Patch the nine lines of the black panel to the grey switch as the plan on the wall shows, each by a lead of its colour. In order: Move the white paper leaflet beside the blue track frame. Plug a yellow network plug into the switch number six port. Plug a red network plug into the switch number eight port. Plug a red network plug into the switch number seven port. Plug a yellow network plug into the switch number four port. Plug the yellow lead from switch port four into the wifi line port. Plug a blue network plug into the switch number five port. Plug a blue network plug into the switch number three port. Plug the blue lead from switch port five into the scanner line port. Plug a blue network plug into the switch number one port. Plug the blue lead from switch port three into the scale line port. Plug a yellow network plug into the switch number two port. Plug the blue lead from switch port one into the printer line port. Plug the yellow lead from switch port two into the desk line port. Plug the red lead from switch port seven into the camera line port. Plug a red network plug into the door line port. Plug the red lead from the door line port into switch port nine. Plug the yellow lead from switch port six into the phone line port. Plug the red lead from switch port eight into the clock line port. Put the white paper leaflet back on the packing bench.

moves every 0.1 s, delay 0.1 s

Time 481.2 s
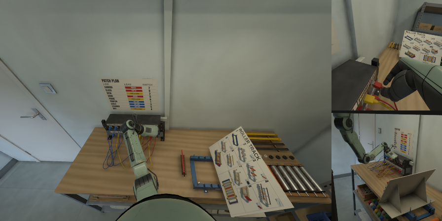C542 R476684393509589544599494491000t519542649i522569651m508552589r487549579e474655290 E500541

Rt500500499i501493499
R501500501i501493498
R500500507t501510497i501491497
R498500514m500500498r500500499
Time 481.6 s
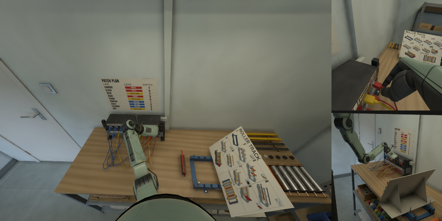C542 R476684394509589544599494491000t519541649i523562650m508552589r487549579e474655291 E500541

R497499516t502511498r500500498
R497500518m500500497r500500497
R498502517
R497502515
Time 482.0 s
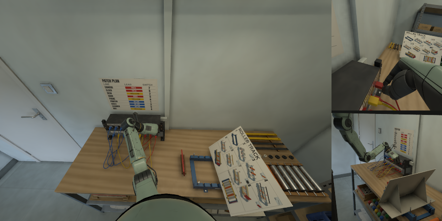C541 R475684398510590543599494490000t518548648i522567651m508553587r487549577e473653296 E500541

hold
R498503515
hold
hold
R500503506t502503499i502490497
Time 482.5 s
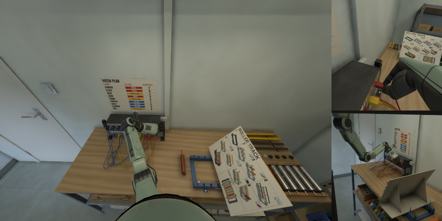C541 R475684398510590543599494489000t518548648i522567651m508552586r487549576e473652297 E500541

R502503499t502498500i501497498m500500501r500500501
R502504498t501492501i499505499m500500503r500500503
R500502499t501499500i500501499m500500503
R500494497t500497500i499504500r500500502
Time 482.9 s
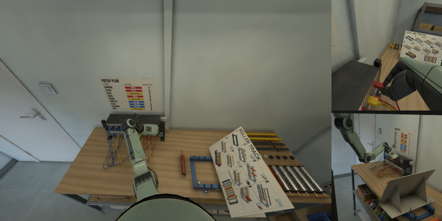C542 R476684395509589544599494491000t519543649i522568650m508552588r487549578e474654292 E500541

R501486494t500496500i499505500m500500501
R505482493t500491500i499509500
R512482493499501501500t500499500i500501500
R525489495498501501500t500498500i500502500
